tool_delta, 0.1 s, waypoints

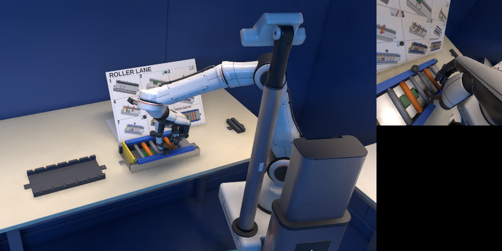R -10 982 1359, -1 100 0, 63 1 77, 48, tips 26 30 177, 34 99 178, 9 99 178, -14 57 94, -30 55 84. Base. Camera 1054, 4 55 84, 100 -7 0

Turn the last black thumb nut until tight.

R480466501499500500490t496507499r500500500l500500500 B500500500
